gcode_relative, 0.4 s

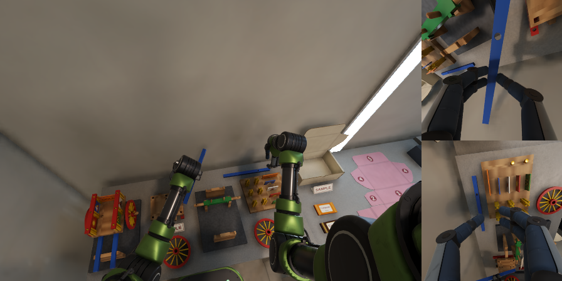R 539 -366 1033, 0 0 -100, -100 0 0, 25, tips 0 -22 145, 12 21 146, -12 21 146. L 556 -15 976, 22 -35 -91, 54 82 -18, 11, tips 0 15 144, 12 -13 146, -12 -13 146. Base. Head -10 51. Camera 109 -14 1793, 61 -11 -78, -17 -98 0

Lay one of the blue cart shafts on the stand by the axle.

T1 G91 G1 X0.0 Y0.0 Z0.0 A0.0 B0.0 C0.0 S25.5
T2 G91 G1 X-26.2 Y-9.4 Z15.8 A-10.8 B8.6 C28.6 S0.0
